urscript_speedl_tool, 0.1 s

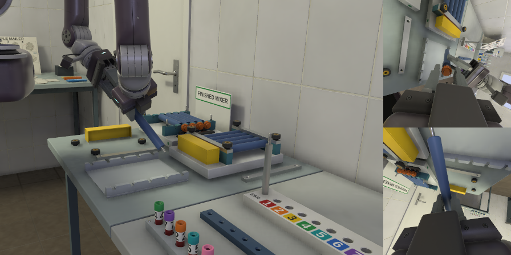R -140 195 884, -12 64 76, -77 42 -48, 21. L -180 158 916, 63 64 -45, 38 -75 -54, 36. Base. Camera 339, 1 25 97, 100 -3 0

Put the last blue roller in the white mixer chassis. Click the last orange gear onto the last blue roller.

speedl(in_tool([0.026, -0.002, 0.006, -0.02, 0.06, -0.08]), a=5) # right
rq_move(255) # right
speedl(in_tool([0.001, -0.003, -0.043, 0.00, 0.00, 0.00]), a=5) # left
rq_move(158) # left
set_base([0.000, 0.000, 0.00])
